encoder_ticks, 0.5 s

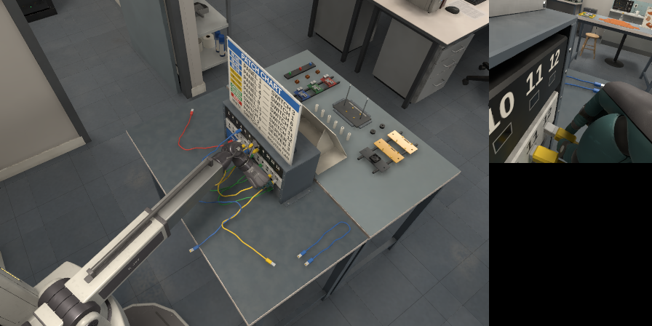R joints -5 88 280 -47 -81 123, 877 -80 131, 43 -16 -89, -26 -96 4, 0, tips 17 44 121, 15 67 123, 7 33 70, -8 29 63, -17 31 56. Torso joints 704. Base. Camera 185 -559 1400, 44 40 -80, 67 -75 0
1996,3049,280,1517,1126,3448,0,17,44,121,15,67,123,7,33,70,-8,29,63,-17,31,56,704,0,0,2048

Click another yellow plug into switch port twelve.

1998,3050,281,1518,1127,3446,0,21,69,107,20,40,113,7,32,69,-9,29,62,-16,31,56,704,0,0,2048
